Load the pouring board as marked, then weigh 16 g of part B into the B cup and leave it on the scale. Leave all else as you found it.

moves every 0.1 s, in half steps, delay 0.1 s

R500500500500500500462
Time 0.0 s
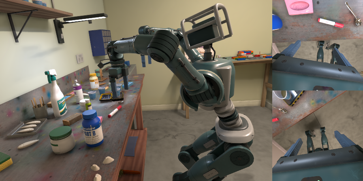C518 R512551538501600500538500592110e576509576 L473569452500600501538499593110e519513392

R496498499491506498500
R488494499478518498500
R480488500461530498500
R474482500450540496500
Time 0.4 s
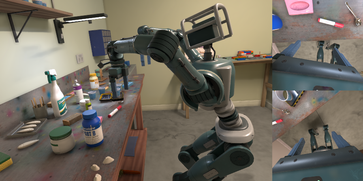C518 R511550538501599489546509588088e575511577 L473569452500600501538499593110e519513392

R468478498442546496500
R466474499440548496500e512532540
R464472500438550495500e519532540
R463472502438550495500
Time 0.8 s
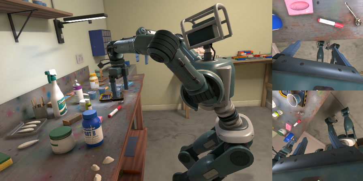C518 R504545538493586449573539556072e576518586 L473569452500600501538499593110e519513392

R462472503438548495500
R462470506440548496500
R462470506440548496500
R461470508440548496500e537534534
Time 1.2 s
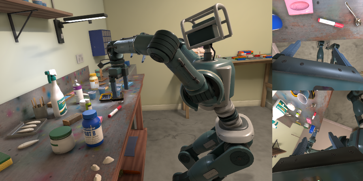C518 R495539539471556422586550503072e582526595 L473569452500600501538499593110e519514392

R462472513441548495500
R466474517441550495500
R470480522441552492500
R476486527442552490500
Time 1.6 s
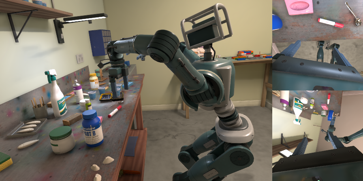C518 R488533541442521421580536451072e590534602 L473569452500600501538499593110e519513392

R482494529443552489500
R490500533445552485500
R496506538447554484500
R502514540449556484500
